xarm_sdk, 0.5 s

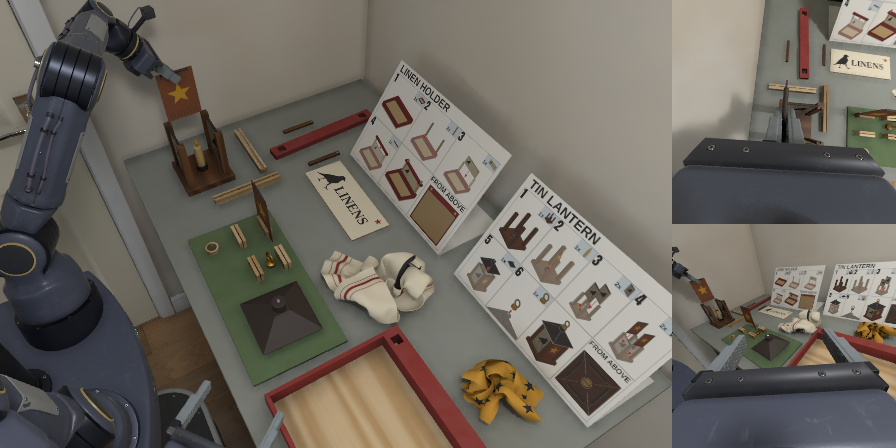R 302 -288 1081, 75 63 -18, 64 -77 -5, 110. L 467 550 1087, 60 2 -80, 3 -100 0, 6. Base. Camera 278 -626 1860, 31 57 -76, 88 -48 0
right.set_servo_cartesian([301.8, -287.9, 1080.6, -165.7, -79.3, 25.6])
right.set_gripper_position(850)
left.set_servo_cartesian([467.1, 550.4, 1087.3, 179.8, -36.6, 1.8])
left.set_gripper_position(44)
base.move(0.0, 0.0, 0.0)

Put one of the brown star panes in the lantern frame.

right.set_servo_cartesian([301.7, -288.0, 1080.6, -165.8, -79.4, 25.7])
left.set_servo_cartesian([467.1, 551.0, 1076.8, 179.8, -36.6, 1.8])
left.set_gripper_position(0)
